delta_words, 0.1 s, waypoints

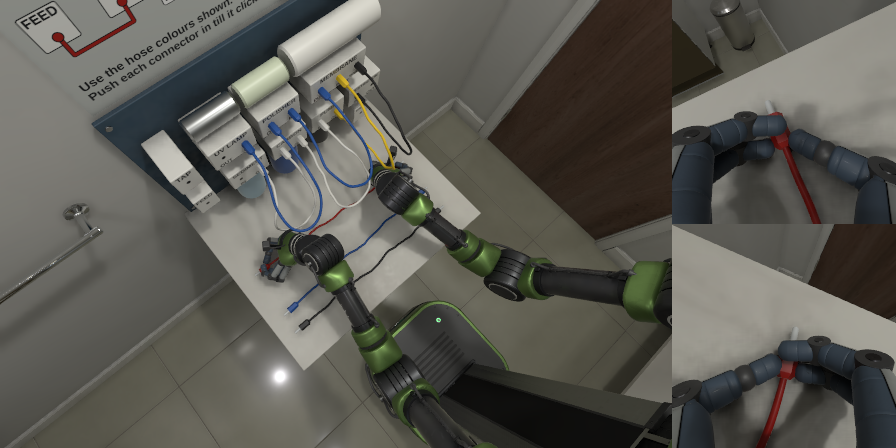R 199 983 472, 43 70 57, 89 -22 -40, 3, tips 0 -11 127, 12 4 128, -12 15 130. L -173 982 171, -65 69 -30, -20 22 95, 6, tips 0 12 129, 12 -7 130, -12 -14 130. Base. Camera 991, 2 96 29, 100 -2 0

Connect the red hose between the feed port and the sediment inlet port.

R down 2 tipleft 1 close 3t500514492i500490494m500483491 L down 2 tipaway 0 close 6t500497499i500500500m500504499 B501500500
